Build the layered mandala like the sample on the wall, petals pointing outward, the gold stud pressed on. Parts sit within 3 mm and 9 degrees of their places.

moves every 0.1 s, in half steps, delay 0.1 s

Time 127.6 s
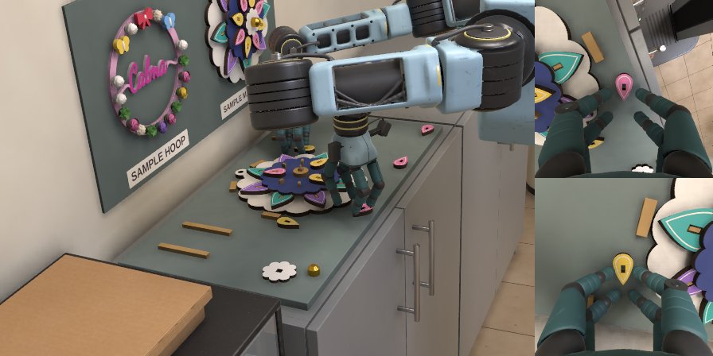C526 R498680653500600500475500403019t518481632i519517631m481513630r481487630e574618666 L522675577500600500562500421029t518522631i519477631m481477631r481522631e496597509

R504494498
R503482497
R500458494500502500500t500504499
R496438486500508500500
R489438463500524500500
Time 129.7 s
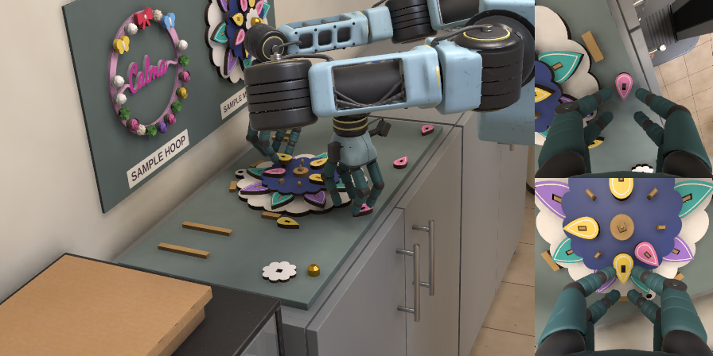C526 R488670626500600500423500437017t518483632i519517631m481512630r481487630e561615651 L522675577500600500562500421029t518522631i519477631m481477631r481522631e496597509

R503498503
hold
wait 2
R502500499499500503500 L502502499
R502504499497500503500 L502506499498502501500
R502508499 L502512499
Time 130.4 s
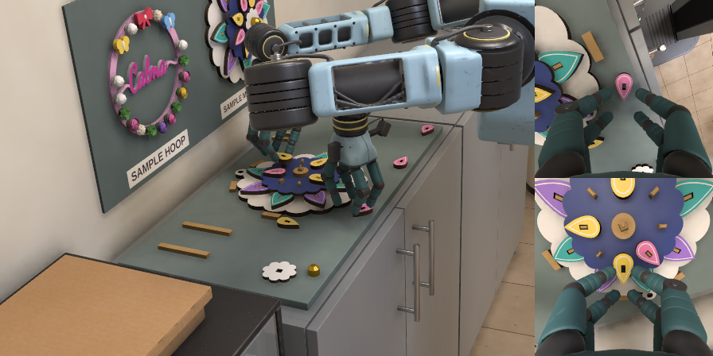C526 R488670627499600500423499437017t518483632i519517631m481512630r481487630e562616652 L522675577500600500562500421029t518522631i519477631m481477631r481522631e496597509

R502512499496500502500 L502518499
R504516500 L502522499500500500500
R504516500 L502522499
R504514500 L502518499
R502510499t500502499i500496499 L502514499t500494500i500506500m500506500r500494500
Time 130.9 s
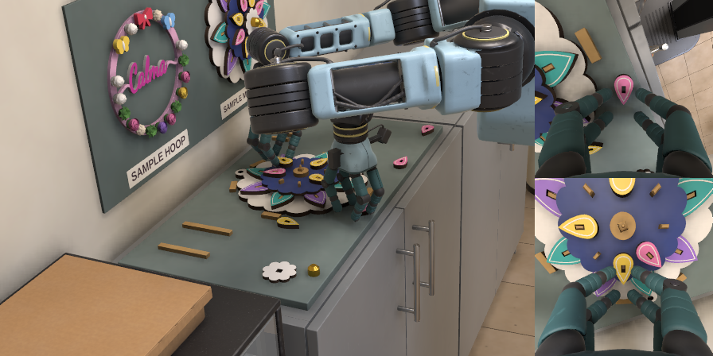C526 R488672627499600498423498437017t518483632i519517631m481512630r481487630e562617652 L522678577500600499561500421029t518522631i519477631m481477631r481522631e496599510

Rt500501500i500499500 Li500511500m500511500r500490500
Rt500499500i500501500m500501500r500499500 Lt500494500i500505500r500495500
Rt500497500i500503500m500504500r500496500 Lt500494500i500506500m500505500r500495500
Rt500495500i500504500m500505500r500495500 Lt500498500i500503499
Lt500497499i500506498m500501499r500497499
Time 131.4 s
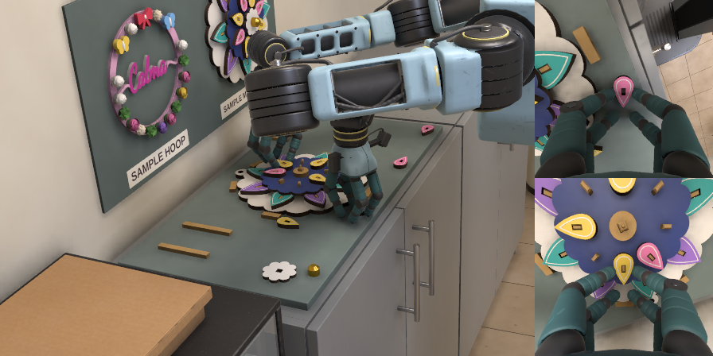C526 R488674627499600498423497437020t518482631i519519632m481513630r481486630e562617652 L522680577500600500561500421020t518517632i519481632m481486631r481516631e496600510

L502504499t500496499i500508498m500503499r500496499
Rt500497500
L502502499
R503496501 L502494499
R504490500501498502500 L502482499
R510478502501494502500m500501500 L501458502500498500500
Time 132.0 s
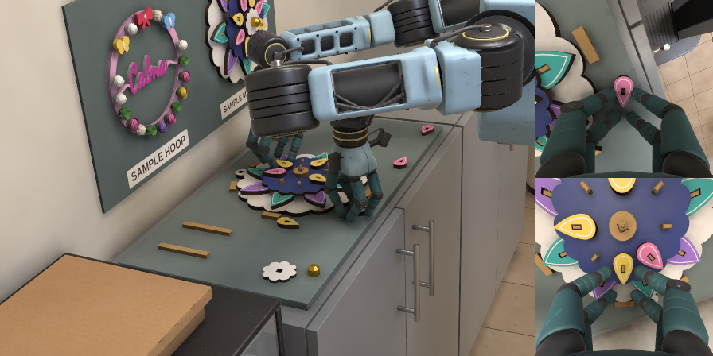C526 R488673627499600498423498437028t518477631i519522632m481517630r481482630e562617652 L522679577500600500561500421018t518517632i519482632m481489630r481511630e496599510

R521468509500486500500i500502499m500504500r500497500 L495438504500494500500
R551468522500464500500i500501499m500505501r500496501 L488438512500486500500
R584476539500440500500t500501500r500496501 L475454519500474500500
R616486553502414499500 L464472528498464501500
R639494563501398497500 L457486533498458501500
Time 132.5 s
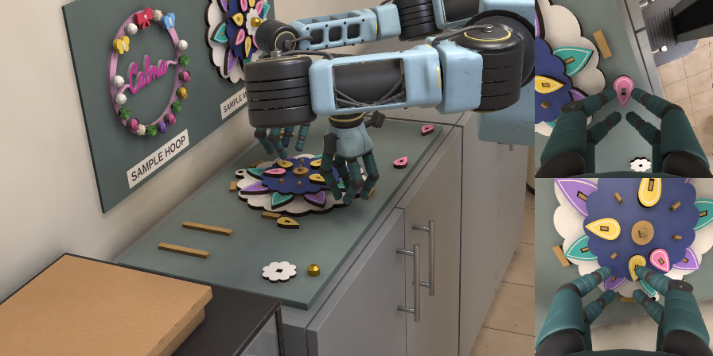C526 R494669629498600498434497425029t518476631i519523631m481521631r481479631e567617659 L520670578500600500566500425018t518517632i519483632m481489630r481511630e496595509

R655498565501388497500m500501500 L454494535500454500500
R662500566503386497500r500499500 L452498535501452502500
R669500566503384497500 L452500535501452502500
R671500565503384497500 L452500535501452502500
R675500565501382497500 L452500535501450502500
